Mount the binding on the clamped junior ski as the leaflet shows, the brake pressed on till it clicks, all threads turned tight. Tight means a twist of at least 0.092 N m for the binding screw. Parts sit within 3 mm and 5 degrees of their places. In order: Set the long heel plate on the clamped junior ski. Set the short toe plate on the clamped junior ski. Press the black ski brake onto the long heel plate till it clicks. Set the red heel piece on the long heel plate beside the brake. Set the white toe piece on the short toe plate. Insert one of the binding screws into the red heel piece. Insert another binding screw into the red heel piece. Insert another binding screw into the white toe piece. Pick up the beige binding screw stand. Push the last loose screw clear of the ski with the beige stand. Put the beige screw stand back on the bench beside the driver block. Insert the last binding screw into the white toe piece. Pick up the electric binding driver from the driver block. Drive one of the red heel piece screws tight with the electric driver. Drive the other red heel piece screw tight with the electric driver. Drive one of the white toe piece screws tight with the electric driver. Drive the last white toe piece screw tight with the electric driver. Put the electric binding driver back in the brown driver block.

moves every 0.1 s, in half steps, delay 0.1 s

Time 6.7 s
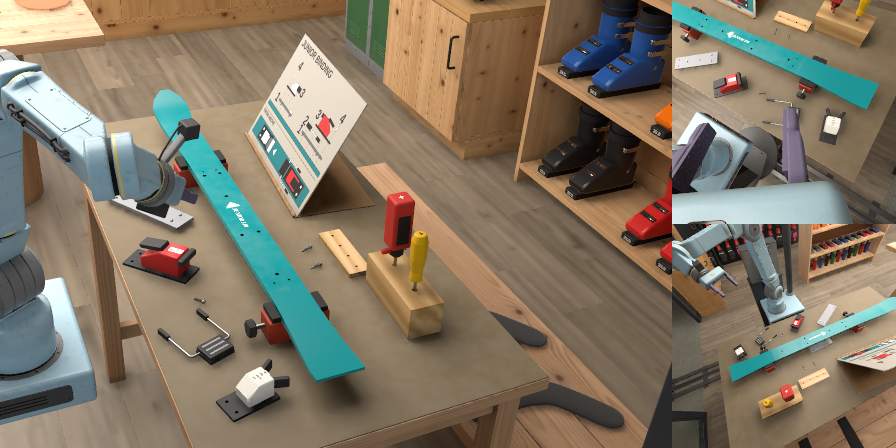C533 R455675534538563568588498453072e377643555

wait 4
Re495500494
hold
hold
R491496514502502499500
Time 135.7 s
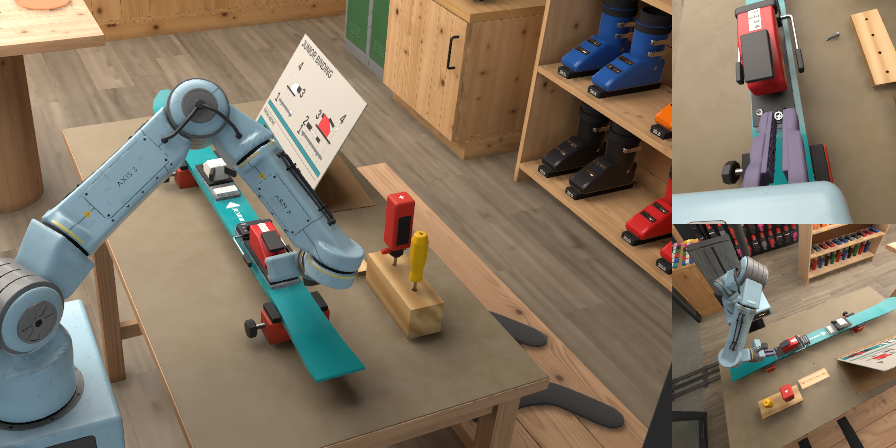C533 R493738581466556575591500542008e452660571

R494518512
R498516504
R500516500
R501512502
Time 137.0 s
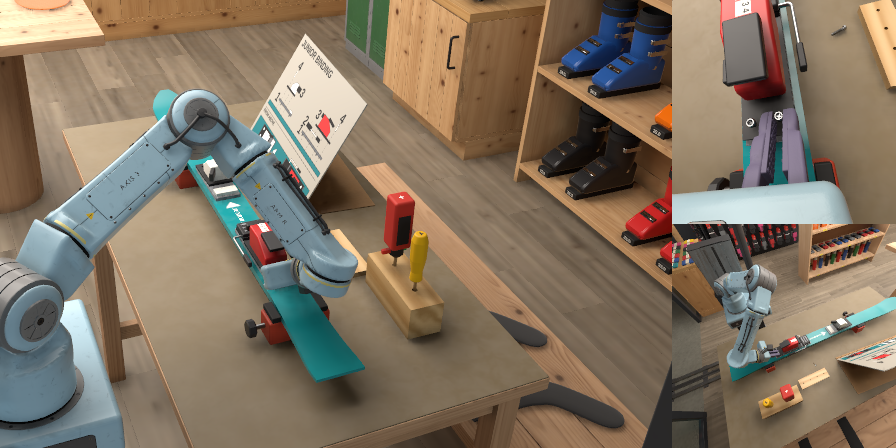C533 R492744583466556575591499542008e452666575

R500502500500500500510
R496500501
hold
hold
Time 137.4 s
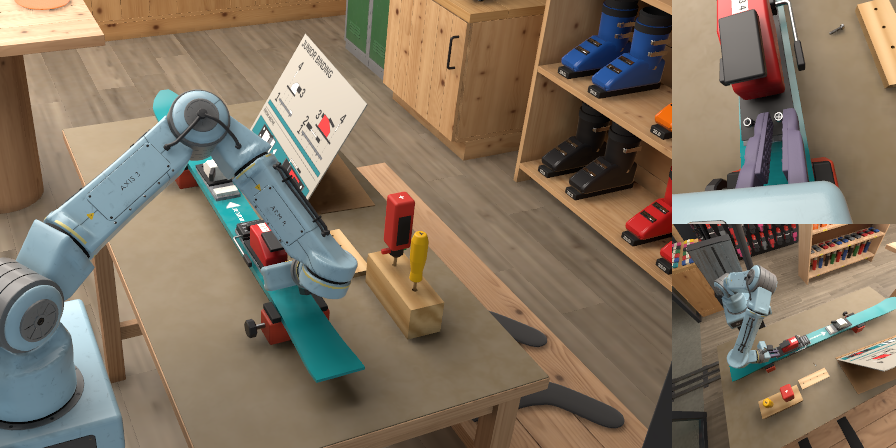C533 R492745583467556576591499541018e452666575

hold
R500500500
R501496502
R501480502
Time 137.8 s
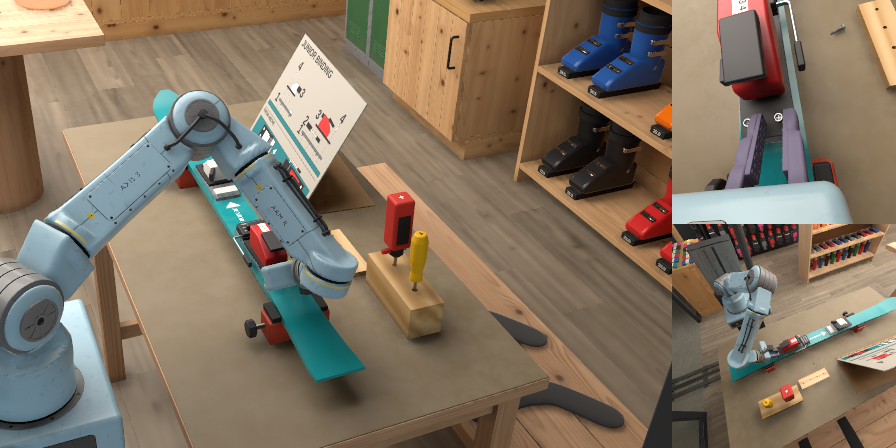C533 R493745584466556575591499542018e452666575

R500460500
R500436500
R498418501500504500503
R484410512501518502500
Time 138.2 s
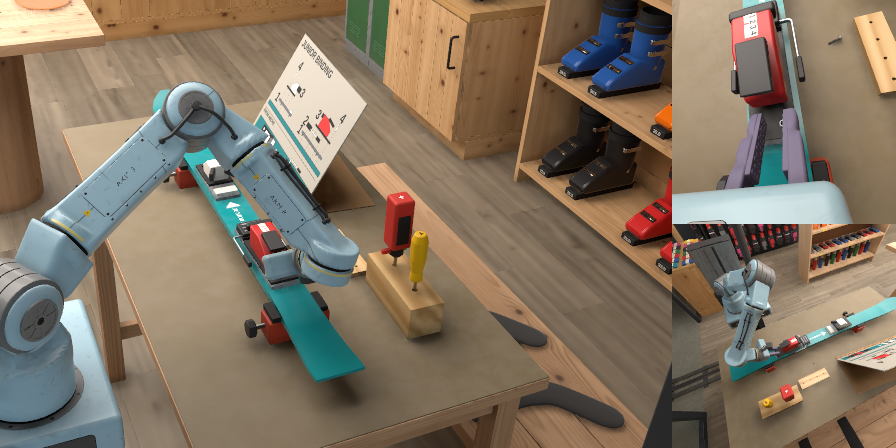C533 R493734584466556575591499541018e448656572

R468418527503534500500
R460442540501548502500
R460462550498558501500
R471480554493560500500
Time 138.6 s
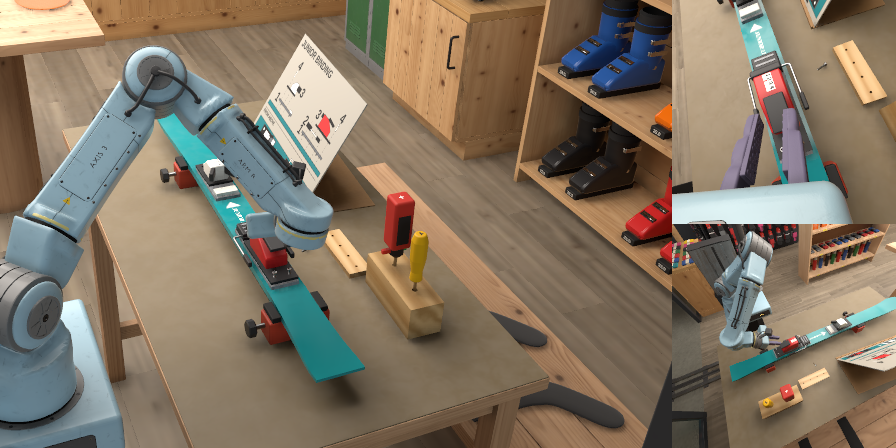C533 R486719590488556582599500514021e427643575

R484490559484560502500
R503500560476558505500
R517506562472554509500
R528512564468550514500
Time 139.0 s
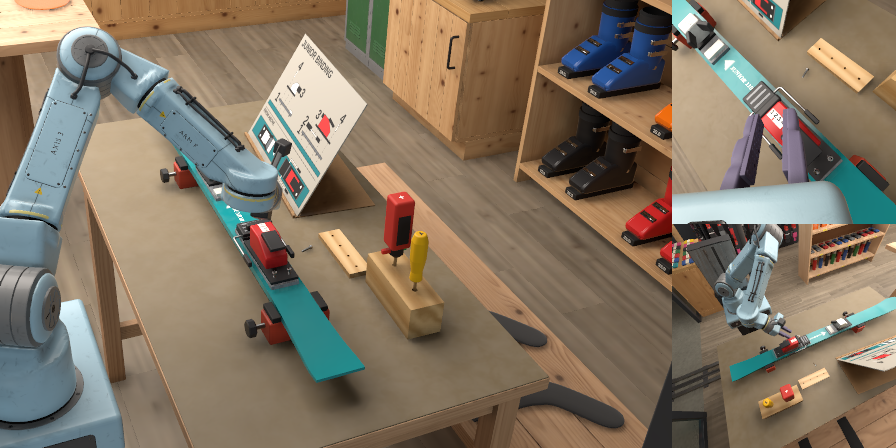C533 R485718604524569569594501466021e401647585

R534516565466546515500
R539520558468542517500
R539520556468538521500e524530515
R538522551471532522500e550512503
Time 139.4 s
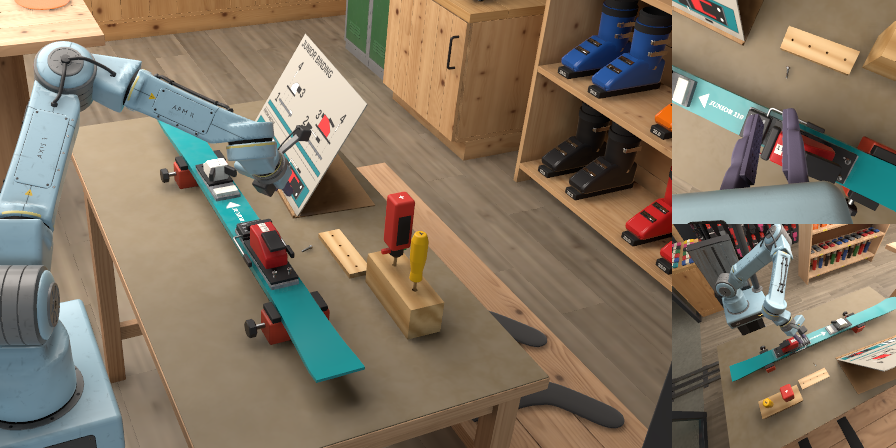C533 R491721616531584545581502441021e398656591

R542524549474530522500e565524506
R539530548475530524500e572546513
R532550539480526520500e563560518
R521578524487516512500e547564520
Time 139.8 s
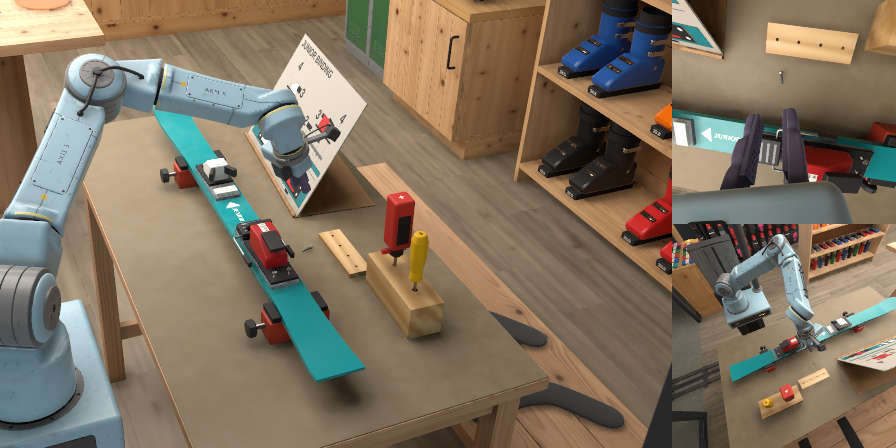C533 R500728627522596519564501423021e412665593

R510596513495508506500e527562520
R504594505e510554517
R498578501500500500500e505542514
R499554498
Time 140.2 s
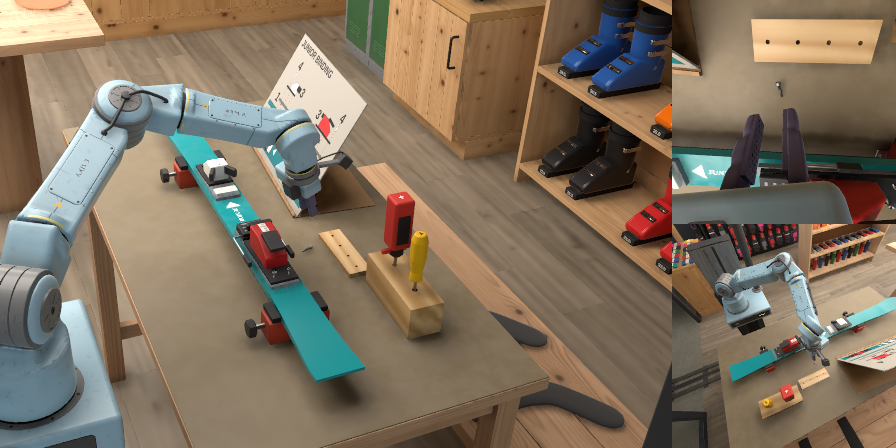C533 R501748629520597516561500421021e416676597

R499532498
R500512500
hold
hold
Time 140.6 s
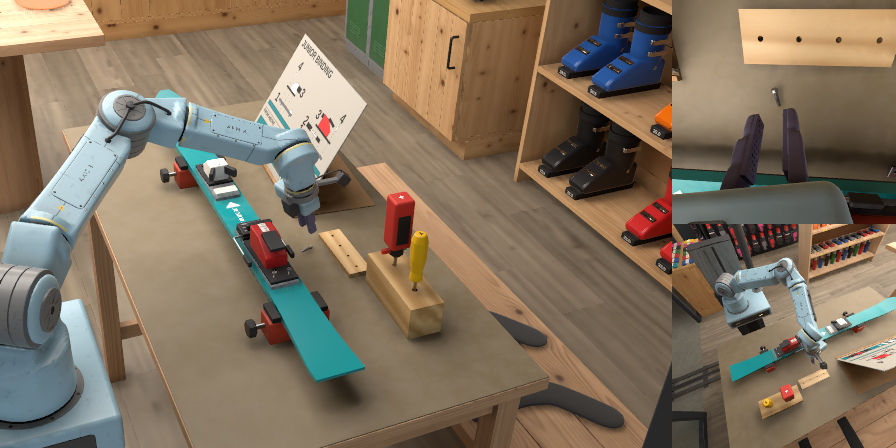C533 R501752629520597516561500421021e416679598

R501502502
R504512505
R504526509
R507536512
R507540512500502500500
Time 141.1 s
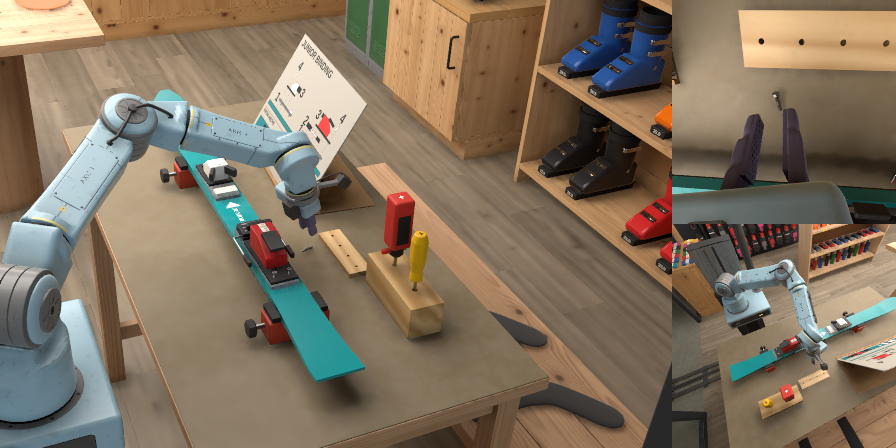C533 R502756630520597516561500421021e418683598

R504538509
R501530504
R501520502
R500514500
